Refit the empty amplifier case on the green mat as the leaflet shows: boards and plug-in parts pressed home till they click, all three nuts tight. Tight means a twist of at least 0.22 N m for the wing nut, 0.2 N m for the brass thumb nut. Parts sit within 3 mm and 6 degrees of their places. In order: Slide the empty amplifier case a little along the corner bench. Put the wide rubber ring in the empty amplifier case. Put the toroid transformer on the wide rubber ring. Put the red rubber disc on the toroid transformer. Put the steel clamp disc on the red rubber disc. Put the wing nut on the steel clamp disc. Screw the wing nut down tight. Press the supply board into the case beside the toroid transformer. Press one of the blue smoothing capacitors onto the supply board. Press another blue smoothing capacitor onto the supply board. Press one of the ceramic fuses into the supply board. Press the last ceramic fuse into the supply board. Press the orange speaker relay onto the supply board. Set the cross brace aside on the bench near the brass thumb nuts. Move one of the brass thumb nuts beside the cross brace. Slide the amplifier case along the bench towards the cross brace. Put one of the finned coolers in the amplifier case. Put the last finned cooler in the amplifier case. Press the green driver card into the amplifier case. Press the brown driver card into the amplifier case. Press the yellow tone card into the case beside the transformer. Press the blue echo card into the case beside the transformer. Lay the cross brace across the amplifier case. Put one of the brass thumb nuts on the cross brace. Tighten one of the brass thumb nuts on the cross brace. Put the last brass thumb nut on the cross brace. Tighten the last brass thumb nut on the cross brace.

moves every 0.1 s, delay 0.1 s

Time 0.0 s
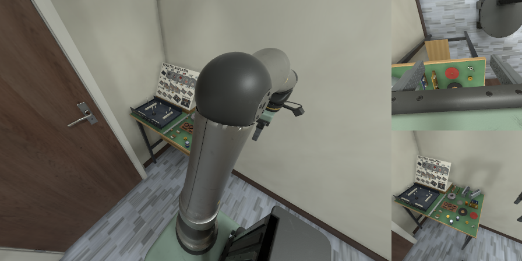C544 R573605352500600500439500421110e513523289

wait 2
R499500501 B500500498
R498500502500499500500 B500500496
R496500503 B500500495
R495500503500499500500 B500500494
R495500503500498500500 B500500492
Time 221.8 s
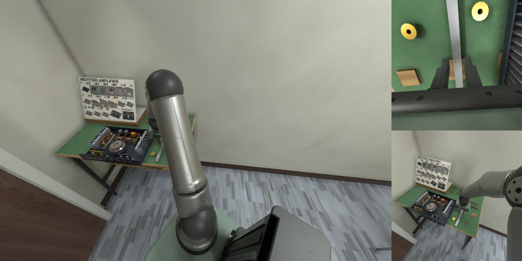C544 R448665388500600500401500515024e480544332

R502516517e502515517
R501514508e502511512
R501507503e500504505
Re499500501
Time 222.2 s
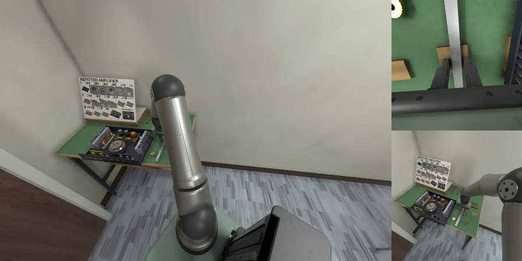C544 R449670393500600500401500515024e481548337

hold
hold
R500500500500501500476
hold
hold
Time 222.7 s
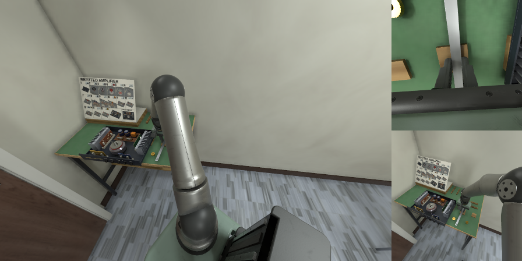C544 R449670393500600500401500516015e481548337

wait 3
R500492500
R500478500
R500468500
R500465500500499500500
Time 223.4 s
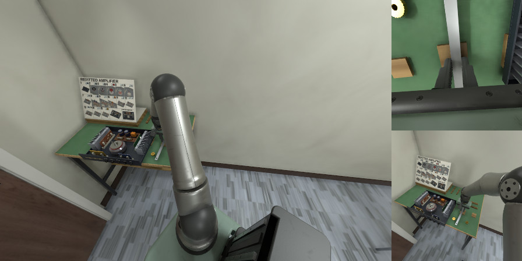C544 R449666393500600500401500516015e481546335

R496465500499497500500
R491464499499494500500
R484468499500489500500
R477475499500485500500
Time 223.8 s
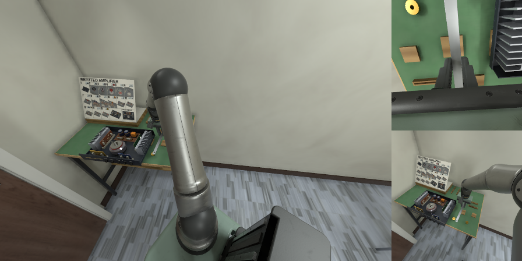C544 R447650393500600499401500511015e484540328

R473485499500483500500
R473493498500482500500
R473497498500481500500
R473499499500481500500
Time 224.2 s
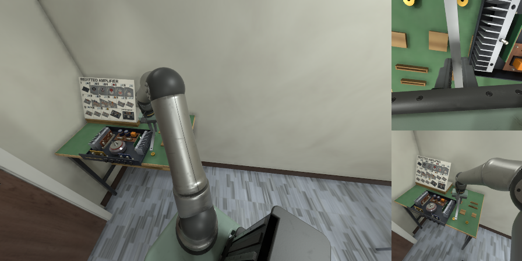C544 R434642392500600500402500482015e480541328

R473500499500482500500
R473500498500482500500
R472500498500481500500
R473500499500482500500
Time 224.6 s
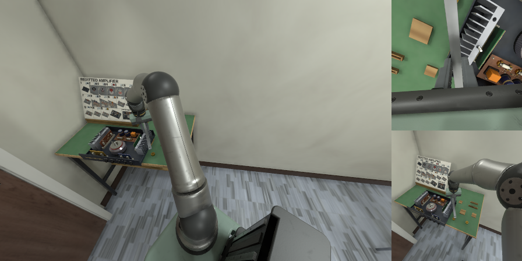C544 R424642392501600499409500458015e477544330

R473500499500482501500
R473500499500482501500
R473499499500482500500
R473500498500481500500e489514509
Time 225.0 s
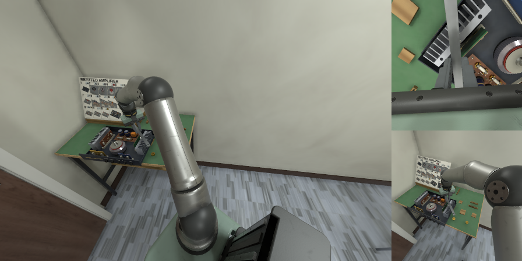C544 R412642391500600499424500435015e472548334

R474500498500481500500
R474500500501482500500
R472500499501482500500
R473500498500482500500
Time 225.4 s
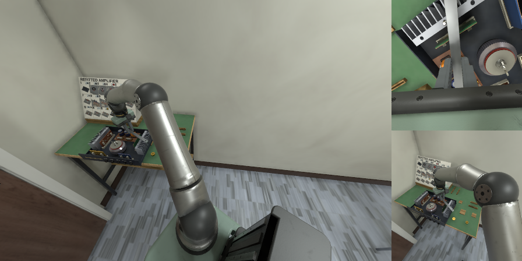C544 R398642391501600500449500414015e464556338

R473500498500482500500
R473500499500482500500
R475503499500483500500
R480509499500486500500
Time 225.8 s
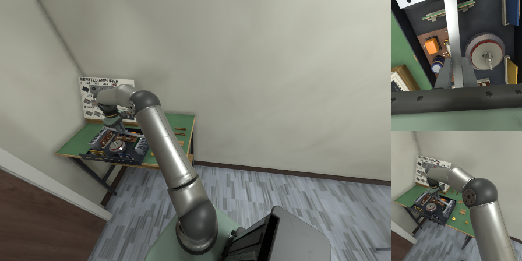C544 R386642390501600500475500403015e457564340

R486510499500491500500
hold
hold
hold
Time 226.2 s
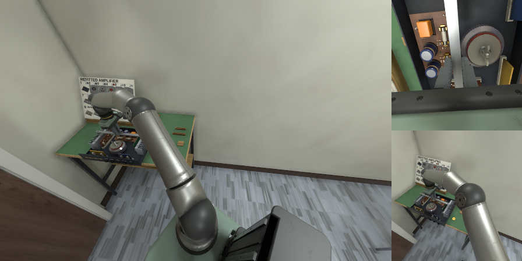C544 R382645390501600500486500401015e454567340

hold
R500503500500500501500
R500507500
R500508500
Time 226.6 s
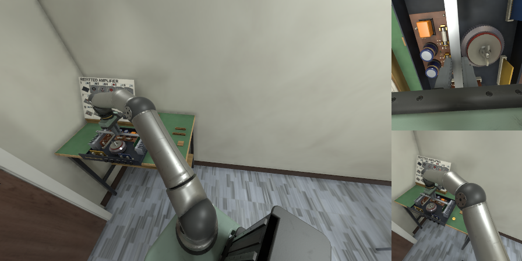C544 R382646390501600500486500401015e454567340

R500507500
R500504500
R500502500
hold
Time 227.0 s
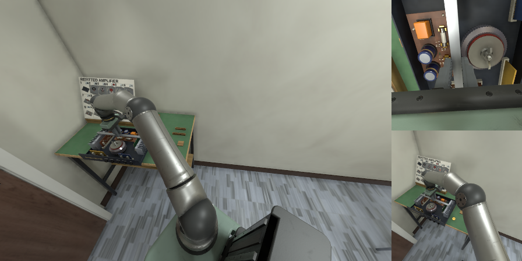C544 R382648390501600500486500401015e454568341

hold
R500505500
R500510500
R500511500
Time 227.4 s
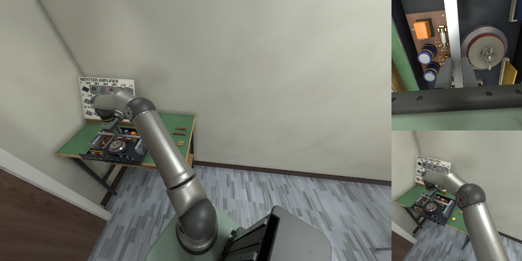C544 R382649390501600500486500401015e454568341

R500508500
hold
R500502500
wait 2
R500502500500500500526
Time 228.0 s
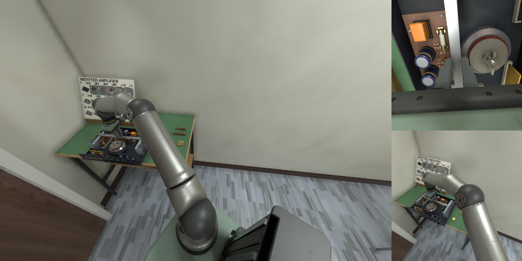C544 R382652390501600500486500401015e454569341

hold
hold
R500500500
R500491500
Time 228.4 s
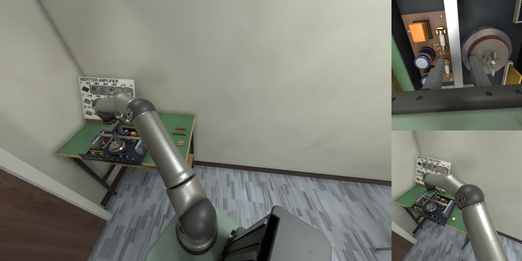C544 R382653390501600500486500401041e454570341

R500475500
R506466497500502501500
R516469493500504503500
R528479489501508506500e536461490
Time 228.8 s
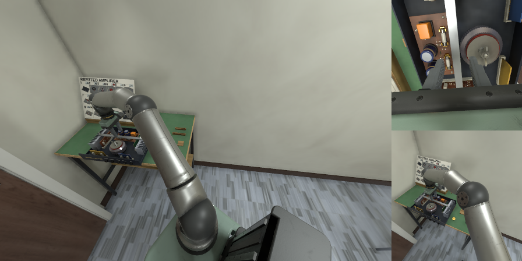C544 R385641389499600500483500401041e459561339

R539491484502511508500e546455485
R546498481502513508500e547456478
R547499480502513508500
R547499480502513508500
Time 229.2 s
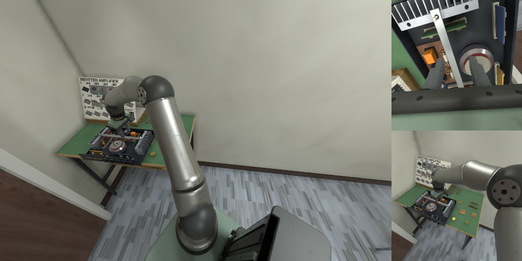C544 R401639382488599505467500406041e473547332

R548500481503513508500
R547502482504513508500
R545505482504513507500
R540513484503511506500
